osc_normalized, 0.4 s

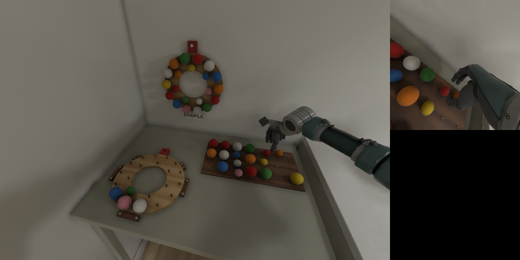R 653 -419 76, 1 0 -100, 96 -26 1, 42, tips 15 18 125, 23 75 126, 6 75 126, -10 40 66, -21 40 59. Base. Head -7 36. Camera 141 -17 558, 81 -10 -58, -13 -99 0

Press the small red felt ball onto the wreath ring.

[0.007, 0.009, -0.080, 0.000, 0.000, 0.000, 0.14, 0.000, 0.000, 0.000, 0.000, 0.000, 0.000, 0.000, 0.000, 0.000, 0.000, 0.000, 0.000, 0.000, 0.000, 0.000, 0.000, 0.000, 0.000, 0.000, 0.000]
